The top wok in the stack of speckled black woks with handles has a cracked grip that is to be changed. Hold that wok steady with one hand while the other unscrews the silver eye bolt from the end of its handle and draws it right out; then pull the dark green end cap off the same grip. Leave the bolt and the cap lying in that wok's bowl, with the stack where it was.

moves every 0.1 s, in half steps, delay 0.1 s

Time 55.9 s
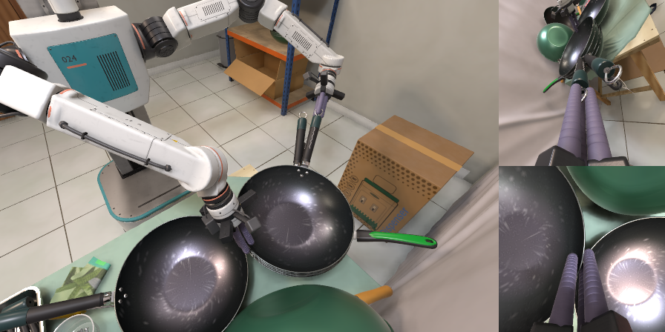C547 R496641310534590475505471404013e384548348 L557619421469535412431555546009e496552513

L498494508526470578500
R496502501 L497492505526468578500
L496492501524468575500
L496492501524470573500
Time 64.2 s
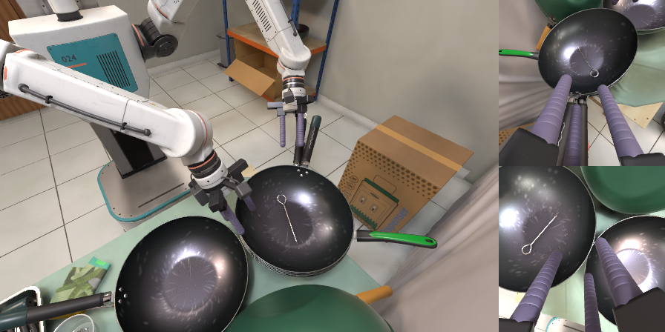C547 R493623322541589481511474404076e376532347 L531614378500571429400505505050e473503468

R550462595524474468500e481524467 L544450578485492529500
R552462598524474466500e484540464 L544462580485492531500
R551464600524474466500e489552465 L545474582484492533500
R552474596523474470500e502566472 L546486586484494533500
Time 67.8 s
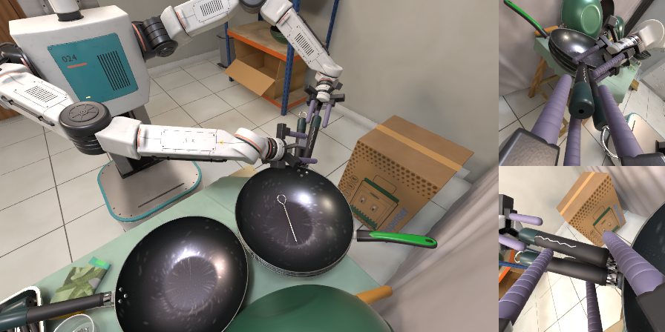C547 R543633389576549542552493415089e397587364 L553623409469535412419442506050e498541494

R496496501500500500460 L498496502500500498460
R496496501500500500460 L496496499500500500460
L496496499500500500468
R496496499498500498460
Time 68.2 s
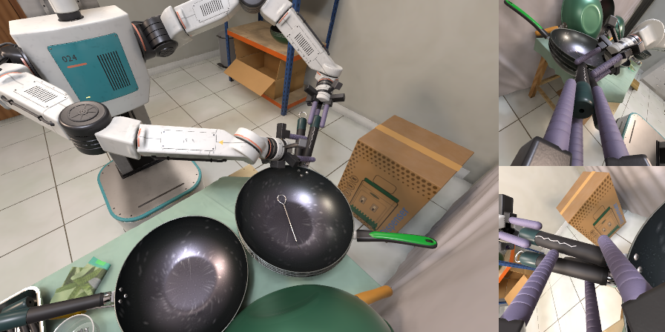C547 R543633389576549542552493415070e397586364 L553623409469535412419442506032e498541494

R496496501500500498460
R495496503500500500460 L498496500
R495496503500500500460
hold
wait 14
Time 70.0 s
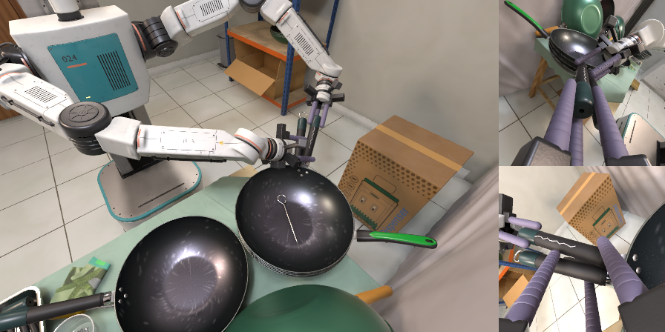C547 R543633389576549542552492415068e397587363 L553623409469535412419442506031e498541494

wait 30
R494498499504502501500 L498496502
R493498494504504501500 L499494506
R492500492506506501500 L502492511
R490502488508508502500 L504490517
R491502486 L507486524
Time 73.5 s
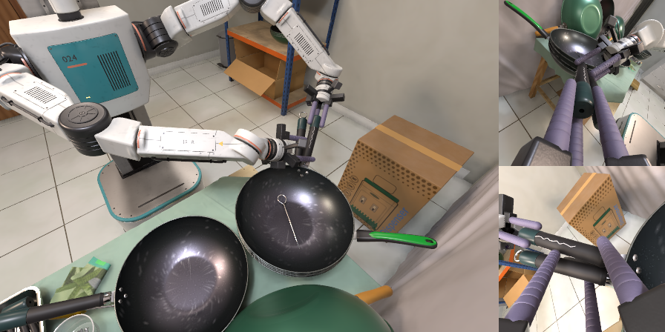C547 R543633389577548543552492415068e397587363 L553622409469535412419442506031e498541495

R491502484507510504500 L505486524
L508486520
R492502488 L507486522
R492502488503508505500 L505486524
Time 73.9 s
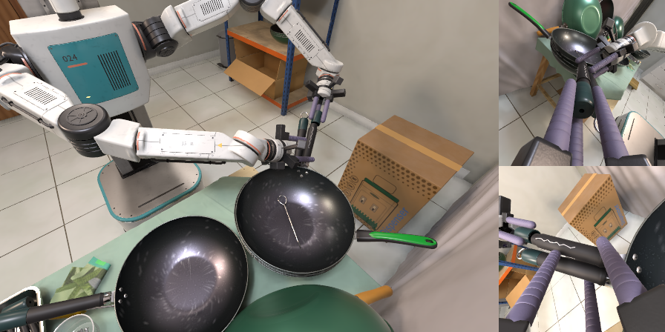C547 R543633389577547543552493415067e396588362 L555620415469535412419442505031e497541497

R494500492501504504500 L504486526
R495498495501502504500 L506486528
R498496500499500504500 L506486526
R498496500497500503500 L502492517
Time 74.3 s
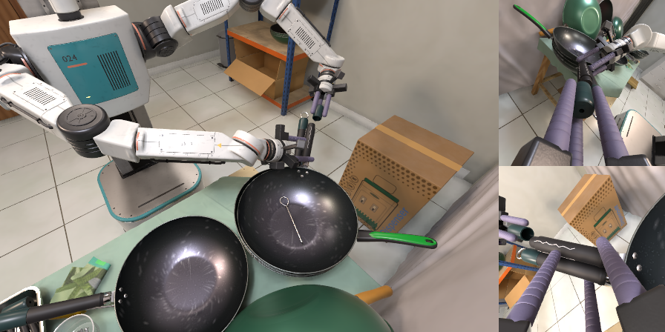C547 R543633389577547543552493415066e396588362 L556618420469535412419442505031e497541500

hold
L496496501
R496496499 L496496499
R498496502 L498496502
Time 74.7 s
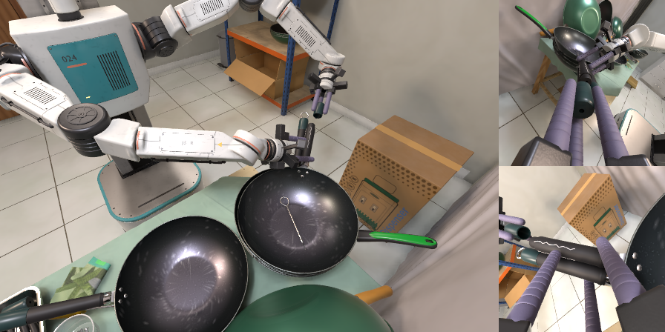C547 R543633389577548543552493415066e396588363 L557617422469535412419442505031e497541501

R496496499 L498496500
R496496501500500500500
hold
L496498501
